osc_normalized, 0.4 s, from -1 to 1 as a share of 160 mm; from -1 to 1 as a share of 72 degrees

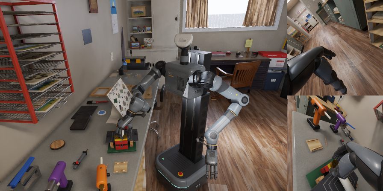R 632 67 867, 0 -1 -100, 100 -4 0, 31, tips 17 23 123, 26 70 124, 6 71 124, -13 40 67. L 241 434 634, 0 0 -100, -71 -70 0, 96, tips 17 13 122, 29 -106 123, 6 -107 125, -18 -107 121. Base. Camera 1056 926 1568, -51 -76 -41, -82 57 -4

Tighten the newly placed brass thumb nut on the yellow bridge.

[-0.009, -0.001, -0.009, 0.000, 0.004, 0.576, 0.36, 0.000, 0.000, 0.000, 0.000, 0.000, 0.000, 0.000, 0.000, 0.000, 0.000, 0.000, 0.000, 0.000, 0.000, 0.000, 0.000, 0.000, 0.000, -1.00, 0.000, 0.000, 0.000, 0.000, 0.000, 0.000, 0.000, 0.000, 0.000, 0.000, 0.000, 0.000, 0.000, 0.000, 0.000]
